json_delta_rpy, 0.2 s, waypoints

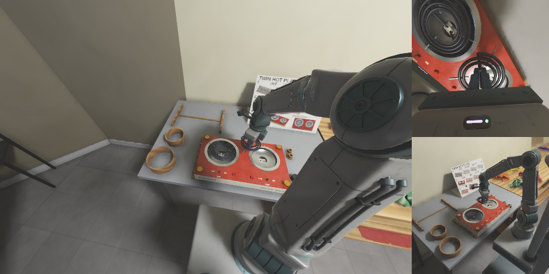R 434 28 120, -1 2 -100, 86 -52 -1, 5. Base. Camera 1 164 633, 65 11 -75, 17 -99 0

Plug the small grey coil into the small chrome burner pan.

{"arm": {"position": {"x": -12.3, "y": -72.5, "z": -24.2}, "rotation": {"roll": 0.0, "pitch": -0.6, "yaw": 27.4}, "grip": 0.00}}
